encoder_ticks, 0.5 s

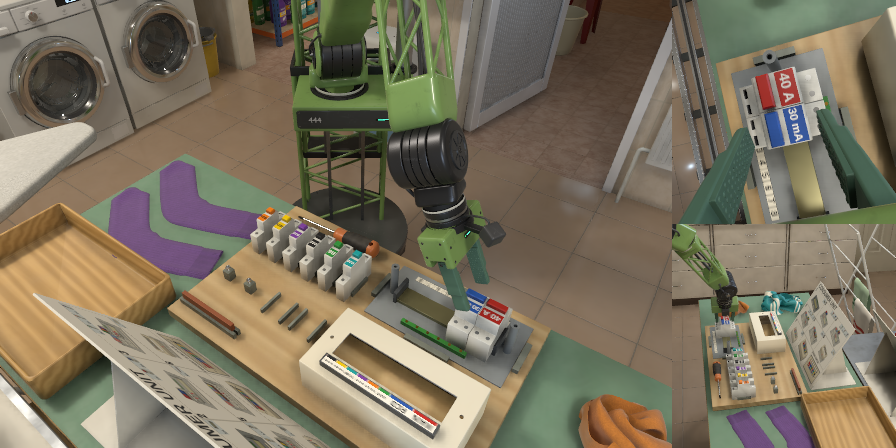R joints -11 40 101 42 26 101, 911 241 117, 25 35 -90, 82 -58 0, 58. Torso joints 581. Base. Camera 1437 62 720, -75 -5 -66, -4 100 -3
1921,2502,3194,2525,2347,3192,58,581,0,0,2048

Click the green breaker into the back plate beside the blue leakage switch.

1982,2454,3274,2574,2351,3084,58,581,0,0,2048
